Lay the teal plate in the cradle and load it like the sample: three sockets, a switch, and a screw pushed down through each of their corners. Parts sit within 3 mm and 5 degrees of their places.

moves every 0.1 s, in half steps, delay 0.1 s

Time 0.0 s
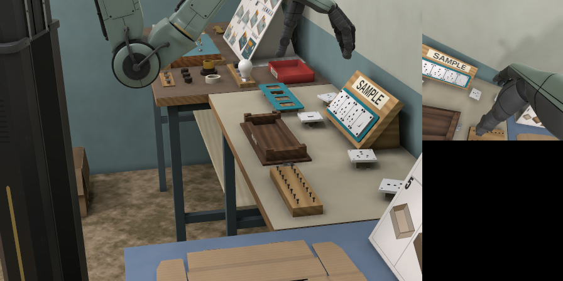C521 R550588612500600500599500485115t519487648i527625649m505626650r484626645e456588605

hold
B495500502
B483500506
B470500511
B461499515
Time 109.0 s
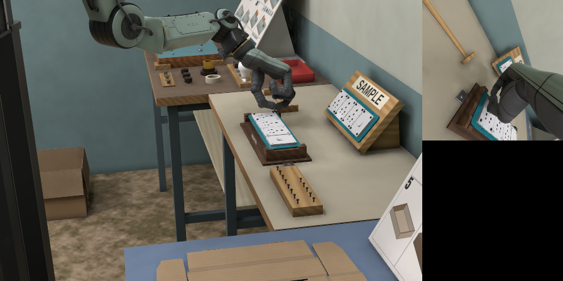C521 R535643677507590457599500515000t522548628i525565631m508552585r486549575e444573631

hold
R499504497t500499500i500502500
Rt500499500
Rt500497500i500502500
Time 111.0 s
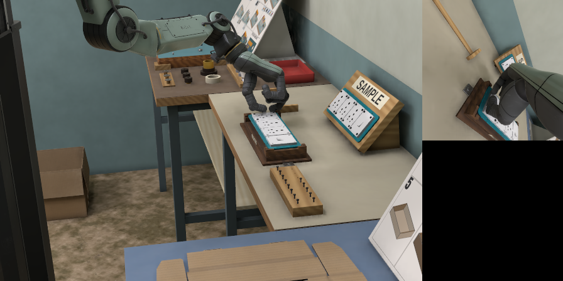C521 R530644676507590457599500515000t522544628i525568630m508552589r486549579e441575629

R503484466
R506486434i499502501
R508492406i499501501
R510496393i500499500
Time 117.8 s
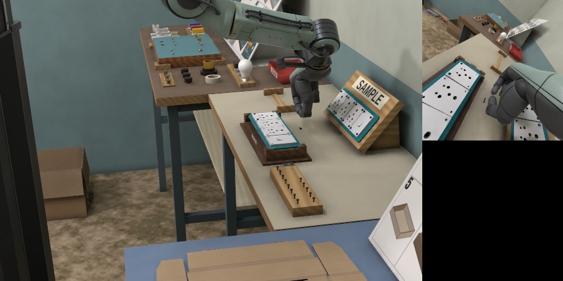C521 R551646672500600500489500599000t522543629i524569631m508552589r486549579e483556622

hold
R492520498500514500500
R486538497500526500500
R486538497500522500500
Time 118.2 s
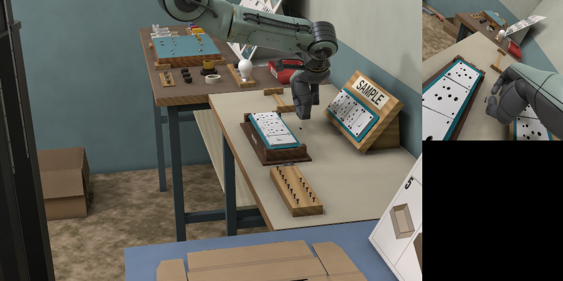C521 R550649671499600500496500600000t522543629i524569631m508552589r486549579e481558622

R494528499500514500500
R500520500
R508512502
R515506501
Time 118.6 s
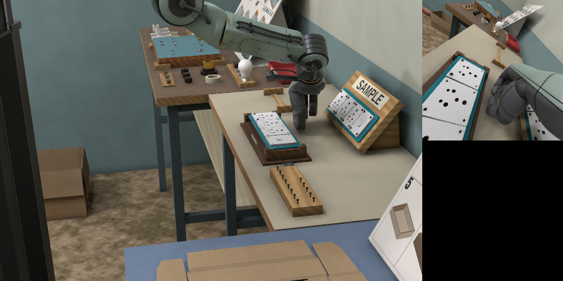C521 R550654671499600500505500600000t522543629i524569631m508552589r486549579e478560621

R517502502
R521500503
R519500503
R515498501
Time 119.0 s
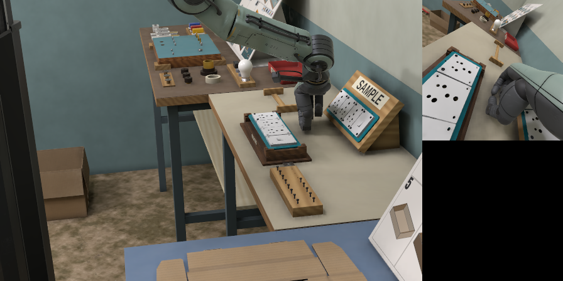C521 R553655672499600500505500600000t522543629i525569631m508552589r486549579e485554623

R511498501
R504492500
R500484500500502500500
R497478496500512500500
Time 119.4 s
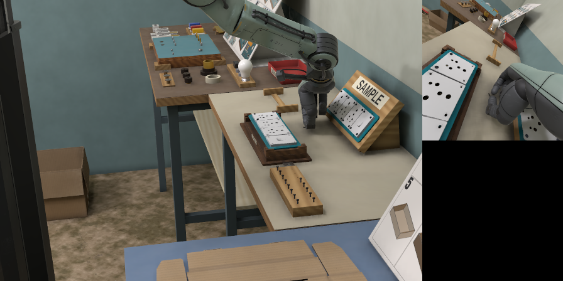C521 R555654672499600500505500600000t522543629i525569631m508552589r486549579e489551624

R499474497501522503500
R498476495502530505500
R500480491503544508500
R499488488502554510500
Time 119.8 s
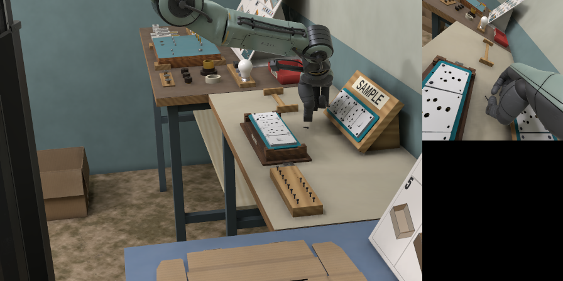C521 R555648671497600501524500597000t522543629i525569631m508552589r486549579e478560621

R500494487505558509500
R500496487505560509500
R498500486505560507500
R497500488506558505500
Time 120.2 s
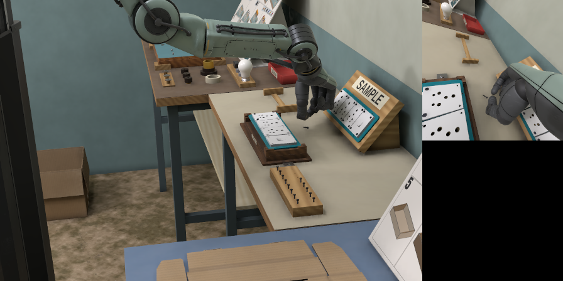C521 R555647668491599508568500573000t522543629i525569631m508552589r486549579e462570617

R497504488508558506500
R499504488509558504500
R497506488507554504500
R496510489507552504500
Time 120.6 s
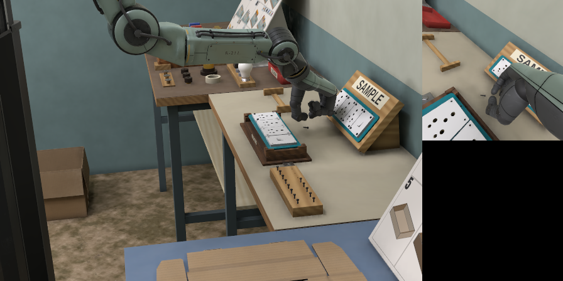C521 R555647666492598517591500542000t522543629i525569631m508552589r486549579e454573616

R498518490508546502500
R497524492506538501500
R497518496503522499500
hold
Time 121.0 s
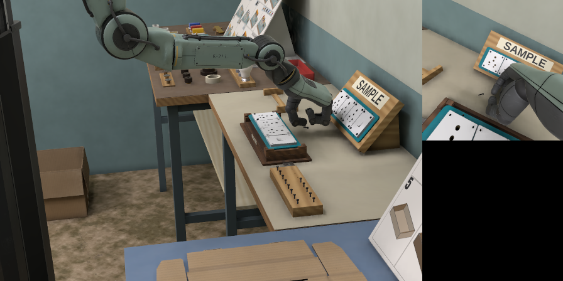C521 R554651664497597525599500512000t522543629i525569631m508552589r486549579e448575616

hold
hold
R500500504489488499500
R502498510479476498500
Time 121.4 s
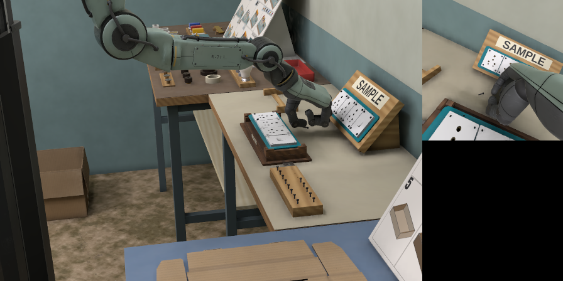C521 R554651664498597523599500512000t522543629i525569631m508552589r486549579e447575616

R505496513472468493500
R504498515470462492500
R501500516469462490500
R501498516471462486500
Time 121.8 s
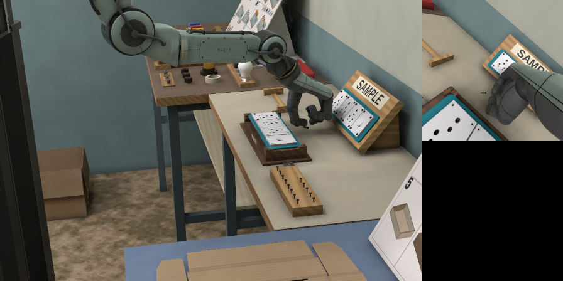C521 R555651667501600499592500540000t522543629i525569631m508552589r486549579e451574619

R499498515472462484500
R497500514473462482500
R498502513474462481500
R499504511477464480500
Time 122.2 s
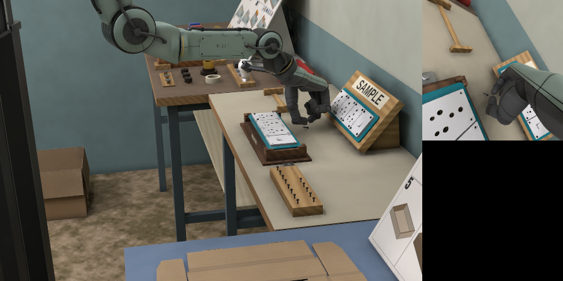C521 R555651669517596480576500565000t522543629i525569631m508552589r486549579e451574621

R500508509485474486500
R500516504491486491500
R501516503495494496500
R500514500
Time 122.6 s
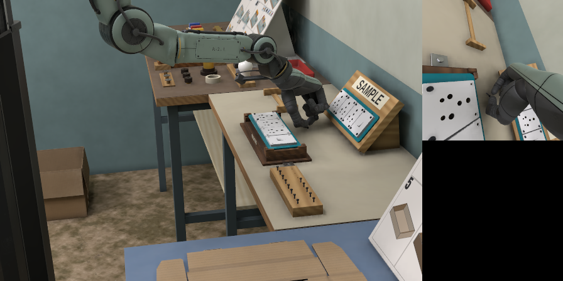C521 R556654670528593475567501575000t522543629i525569631m508552589r486549579e450574622

R500506500
R498502499502500501500
hold
hold
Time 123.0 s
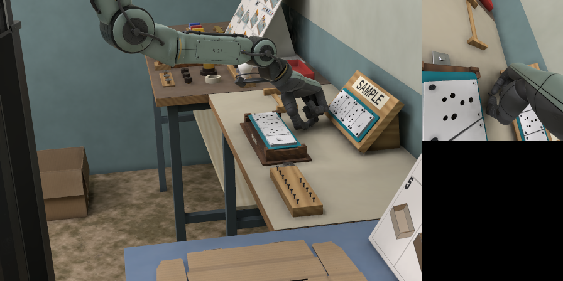C521 R556654670528593475566500575000t522543629i525569631m508552589r486549579e450574622

Rt500502499i500499500
Rt500505499i500495500
Rt500505500
Rt500504500i500495500
Rt500501500i500499500
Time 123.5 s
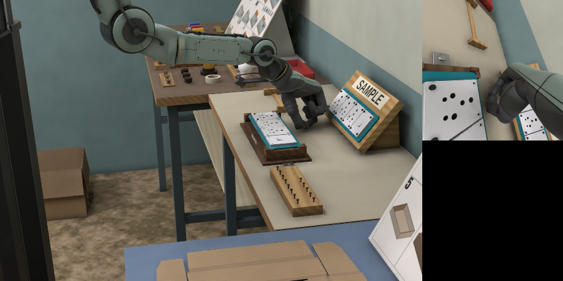C521 R556654670528593476566500575000t522547629i525565631m508552589r486549579e450574622

Rt500501499i500498499m500500499r500500499
Rm500500497r500500497
Rt500502499i500497499m500500496r500500496
Rm500500496
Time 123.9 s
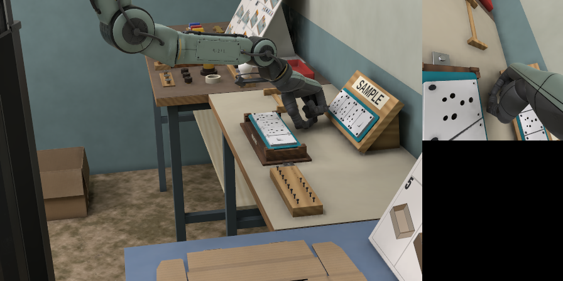C521 R556654670528593475566500575000t522547629i525565631m508552586r486549576e450574622

Rm500500497r500501497
hold
R500500500500508500500
R498498499500516500500
